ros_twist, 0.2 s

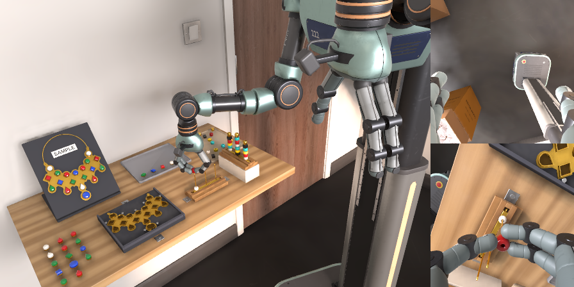R 464 -204 96, 0 0 -100, 78 -62 0, 6, tips 0 -14 129, 12 7 130, -12 13 131. L 349 385 495, 0 0 -100, 0 -100 0, 126, tips 0 75 145, 12 -74 147, -12 -74 147. Base. Camera 630 745 739, -22 -84 -49, -95 29 -8

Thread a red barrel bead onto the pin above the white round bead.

right_twist: {linear: {x: -0.006, y: -0.002, z: -0.019}, angular: {x: 0.00, y: 0.00, z: 0.00}}
right_gripper: {position: 0.000}
right_thumb: {thumb_x: 0.000, thumb_y: 0.000, thumb_z: 0.000}
right_index: {index_x: 0.000, index_y: 0.000, index_z: 0.000}
right_middle: {middle_x: 0.000, middle_y: 0.000, middle_z: 0.000}
left_twist: {linear: {x: 0.000, y: 0.000, z: 0.000}, angular: {x: 0.00, y: 0.00, z: 0.00}}
left_gripper: {position: 0.126}
left_thumb: {thumb_x: 0.000, thumb_y: 0.000, thumb_z: 0.000}
left_index: {index_x: 0.000, index_y: 0.000, index_z: 0.000}
left_middle: {middle_x: 0.000, middle_y: 0.000, middle_z: 0.000}
cmd_vel: {linear: {x: 0.000, y: 0.000}, angular: {z: 0.00}}
